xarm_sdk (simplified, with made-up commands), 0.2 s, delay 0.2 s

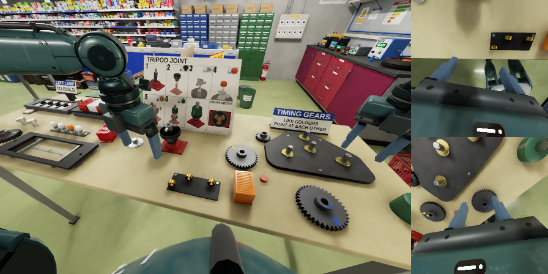R 400 -360 179, 1 0 -100, -64 -77 -1, 55. L 356 201 175, -1 1 -100, -34 -94 -1, 96. Base. Camera 114 7 421, 77 8 -63, 10 -99 0
right.set_servo_cartesian([400.2, -360.0, 178.8, -179.6, -0.7, -39.9])
right.set_gripper_position(422)
left.set_servo_cartesian([355.5, 201.1, 175.1, -179.6, 0.6, -19.7])
left.set_gripper_position(745)
base.move(0.0, 0.0, 0.0)

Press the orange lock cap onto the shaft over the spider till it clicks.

right.set_servo_cartesian([400.9, -358.4, 179.4, -179.8, -0.7, -39.9])
left.set_servo_cartesian([356.1, 202.7, 174.7, -179.7, 0.5, -19.7])
base.move(-34.9, -3.2, -7.1)
